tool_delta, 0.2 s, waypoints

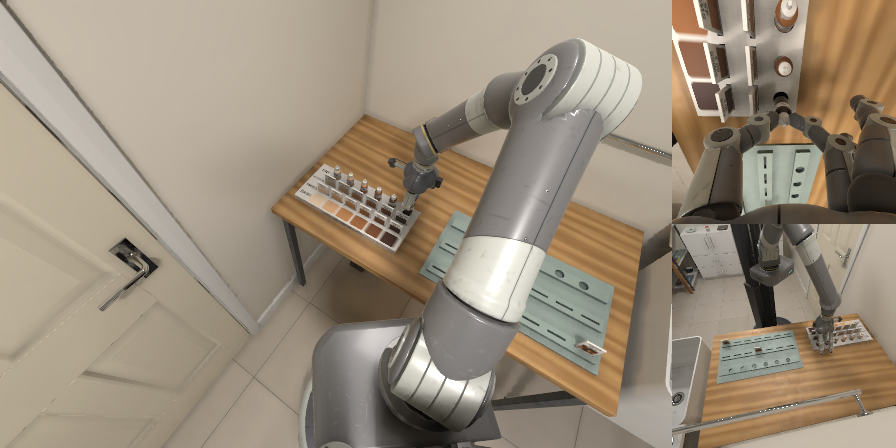R 253 791 611, 5 100 7, 56 -8 83, 10, tips 0 -18 175, 30 95 176, 0 15 177, -30 95 176. Base. Camera 894, 0 84 55, 100 0 0

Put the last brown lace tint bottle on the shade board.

R501500500500501500490t500513495i500500500m500480491r500500500 B500500499
